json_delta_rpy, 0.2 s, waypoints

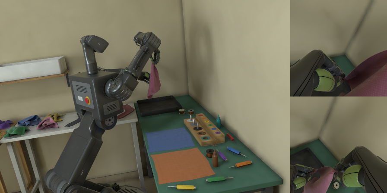R 549 25 388, 6 12 -99, 97 -25 3, 0, tips 16 47 123, 22 54 127, 3 45 125, -13 47 122, -28 49 109. L 587 76 242, 51 -64 -57, -78 -63 0, 0, tips 13 -42 124, 21 -50 126, 3 -49 125, -13 -47 122, -28 -48 109. Base. Camera -694 -1220 663, 64 71 -29, 71 -69 -12

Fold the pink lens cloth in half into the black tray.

{"right": {"position": {"x": 0.0, "y": -0.1, "z": 0.0}, "rotation": {"roll": 0.0, "pitch": 0.0, "yaw": 0.1}, "grip": 0.01, "thumb": {"thumb_x": 5.2, "thumb_y": 35.5, "thumb_z": -22.8}, "index": {"index_x": -4.1, "index_y": -27.7, "index_z": -13.8}, "middle": {"middle_x": 2.9, "middle_y": -9.8, "middle_z": -5.8}, "ring": {"ring_x": 0.0, "ring_y": 0.5, "ring_z": 0.0}, "little": {"little_x": 0.1, "little_y": 0.0, "little_z": 0.0}}, "left": {"thumb": {"thumb_x": 8.2, "thumb_y": -40.9, "thumb_z": -24.5}, "index": {"index_x": -3.4, "index_y": 24.1, "index_z": -12.3}, "middle": {"middle_x": 1.5, "middle_y": 9.2, "middle_z": -5.3}, "ring": {"ring_x": 0.0, "ring_y": 0.1, "ring_z": 0.0}, "little": {"little_x": 0.1, "little_y": 0.0, "little_z": 0.0}}}
